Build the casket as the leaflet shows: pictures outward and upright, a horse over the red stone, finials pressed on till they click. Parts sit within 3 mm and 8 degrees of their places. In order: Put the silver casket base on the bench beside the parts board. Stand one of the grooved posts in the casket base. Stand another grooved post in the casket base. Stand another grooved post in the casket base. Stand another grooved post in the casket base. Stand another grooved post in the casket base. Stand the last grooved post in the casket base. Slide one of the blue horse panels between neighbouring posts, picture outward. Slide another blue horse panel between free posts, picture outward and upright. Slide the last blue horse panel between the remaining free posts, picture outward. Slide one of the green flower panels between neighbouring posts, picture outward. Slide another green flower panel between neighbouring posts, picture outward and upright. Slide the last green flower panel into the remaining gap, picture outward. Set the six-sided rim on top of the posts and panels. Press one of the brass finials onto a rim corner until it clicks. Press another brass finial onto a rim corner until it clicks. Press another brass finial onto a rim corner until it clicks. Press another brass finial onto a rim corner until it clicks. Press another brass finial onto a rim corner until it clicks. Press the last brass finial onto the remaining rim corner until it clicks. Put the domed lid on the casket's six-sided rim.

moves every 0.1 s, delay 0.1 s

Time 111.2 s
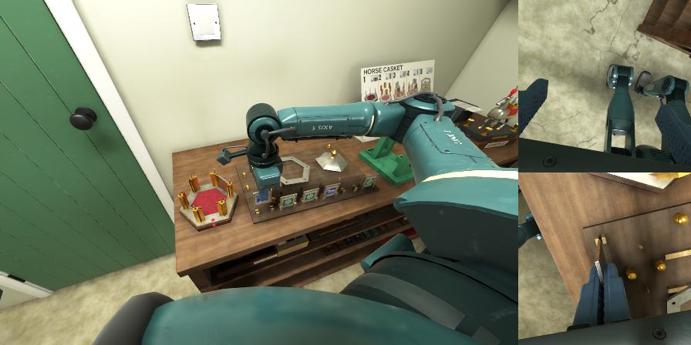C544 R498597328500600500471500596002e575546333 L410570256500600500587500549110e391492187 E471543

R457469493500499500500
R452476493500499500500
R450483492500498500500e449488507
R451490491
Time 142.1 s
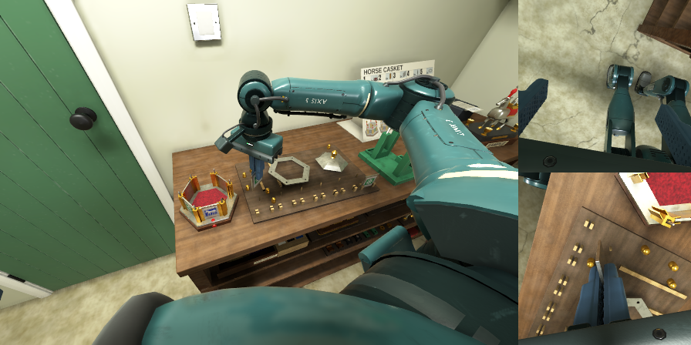C544 R493589336501600500411501546002e568541335 L411570256500600500587500549110e391492187 E471543

R454499496500476501500
R464508497500482500500
R479515498500489500500
R492517500
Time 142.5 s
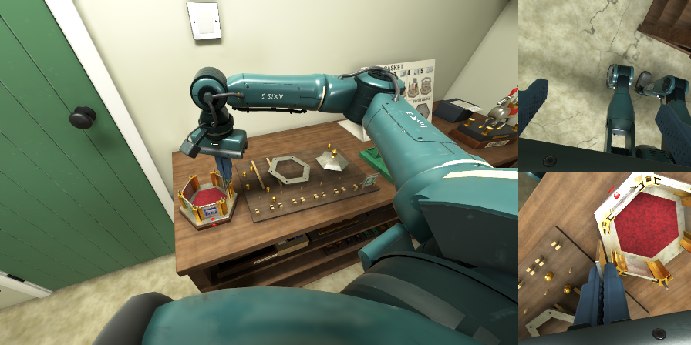C544 R478591335501600500402501520002e553540338 L411569256500600500587500549110e392492187 E471543

R499511500
hold
hold
hold
R500502501
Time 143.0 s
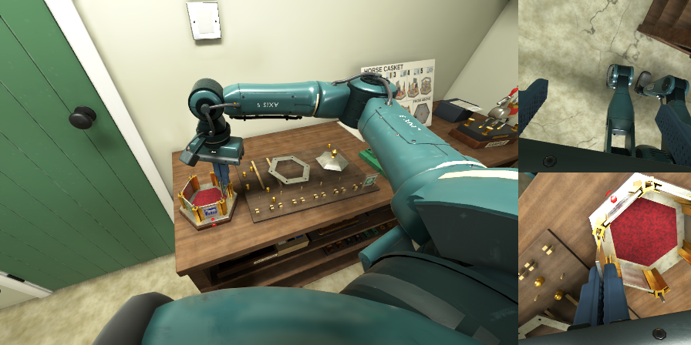C544 R477593335501600500402500519002e552541338 L410569256500600500587500549110e392492187 E471543

R500504501500501500500
R500505501
R500505500
R500506500
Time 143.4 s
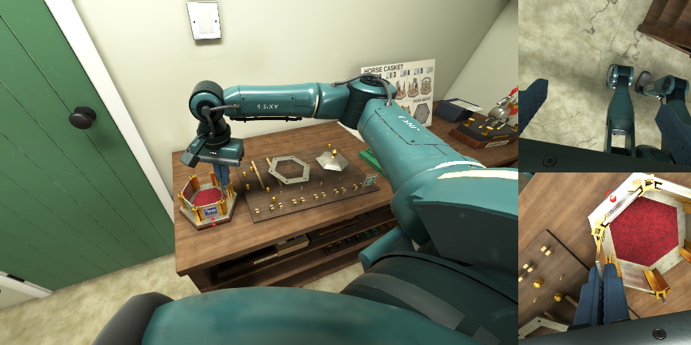C544 R477595335501600500402500520002e552542338 L410569256500600500587500549110e392492187 E471543

R500506500
R500505500
R500505500
R500506500
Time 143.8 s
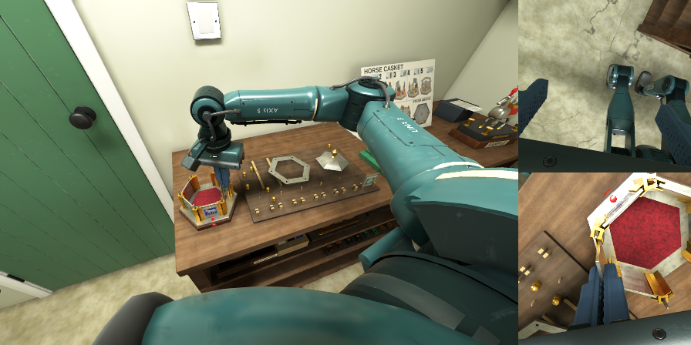C544 R477597335500600500402500520002e552543338 L410569256500600500587500549110e392492187 E471543

R500506500
R500505500
R500505500
R500505500
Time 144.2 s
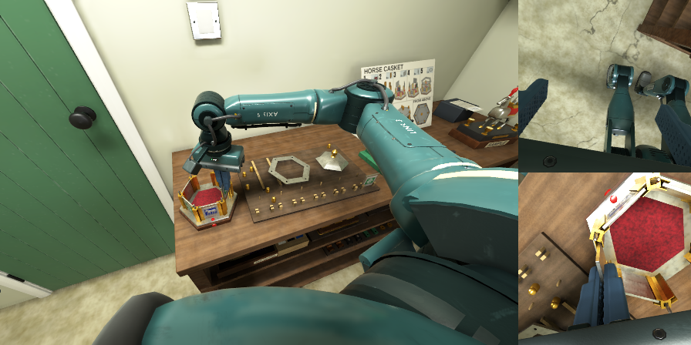C544 R477600335501600500402500520002e552545338 L410569256500600500587500549110e392492187 E471543

R500506500500499500500
R500506500
R500505500
R500505500
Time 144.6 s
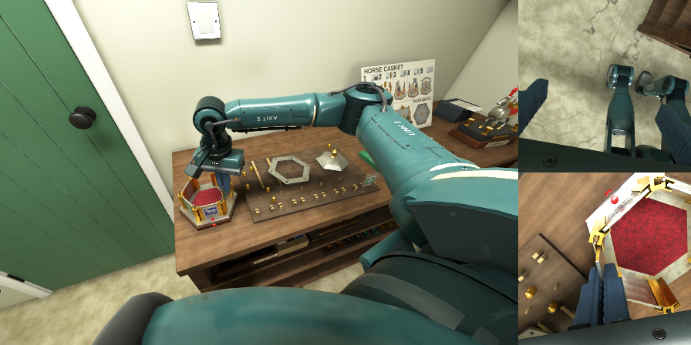C544 R477602335500600500402500519002e552546338 L410569256500600500587500549110e392492187 E471543

R500505500
R500506500
R500506500
R500506500
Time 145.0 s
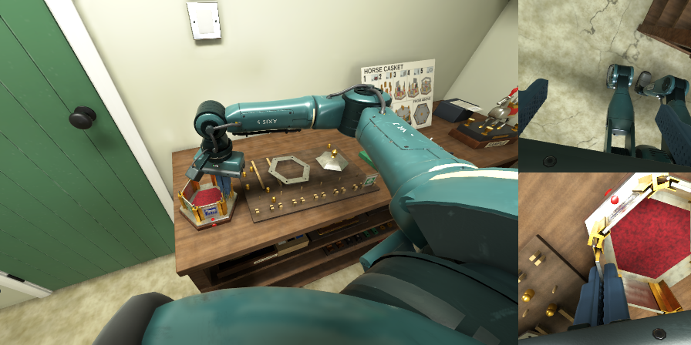C544 R477605335501600500402500519002e552547338 L410569256500600500587500549110e392492187 E471543

R500505500
R500505500
R500505500
R500505500
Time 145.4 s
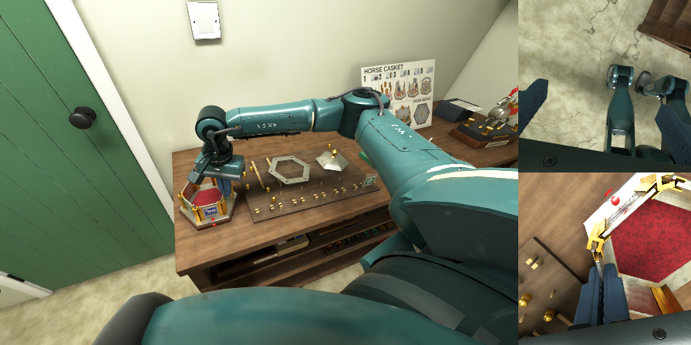C544 R477607335500600500402500519002e552548338 L410569256500600500587500549110e392492187 E471543

R500506500
R500506500
R500506500
R500504500
